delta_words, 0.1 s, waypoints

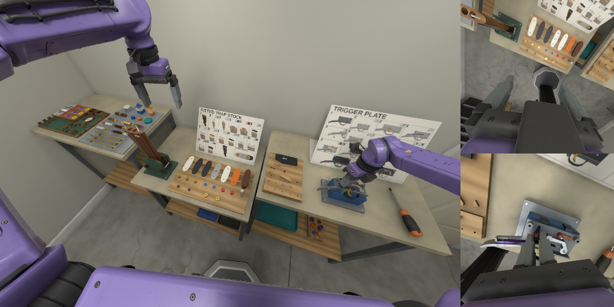R 482 570 320, 0 100 0, 98 0 21, 13. L -215 272 440, 0 100 0, 100 0 -9, 94. Base. Camera 1529, 0 77 64, 100 0 0

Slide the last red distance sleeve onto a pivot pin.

R up 3 ccw 1 L right 0 B500500500
